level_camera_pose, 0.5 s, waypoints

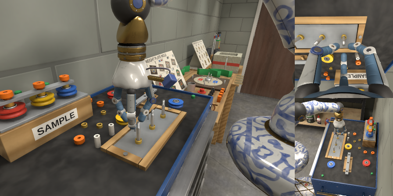R -32 220 364, 0 100 0, -87 0 -50, 26, tips 0 -21 147, 18 10 147, -18 10 147. Base. Camera 295, 0 41 91, 100 -1 0
R492555341500600500413500450026t500500500i500500500m500500500 B500500500

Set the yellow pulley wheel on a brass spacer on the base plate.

R482558360501600499414500450026i501501500
